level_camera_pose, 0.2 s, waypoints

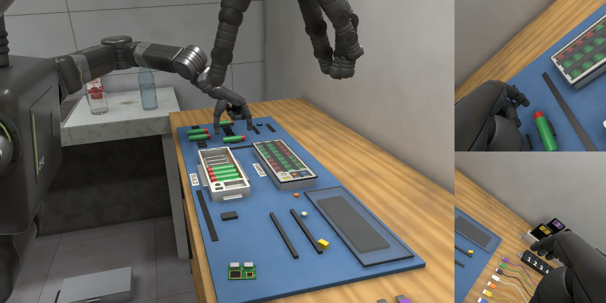R 44 69 343, 0 100 0, 98 0 21, 96, tips 15 -12 123, 21 106 124, 4 106 125, -13 107 122, -28 104 102. L -1 355 948, 0 100 0, -98 0 -21, 55, tips 15 1 124, 15 -95 126, 6 -44 74, -10 -40 66, -22 -39 59. Base. Camera 407, -2 41 91, 100 5 0
R511517336500600500598500521096t500500500i500500500m500500500r500500500l500500500 L500589487500600500402500479055t500500500i500500500m500500500r500500500l500500500 B500500500

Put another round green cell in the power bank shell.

L500591487500600500402500479048t501495500i500504500l500500499
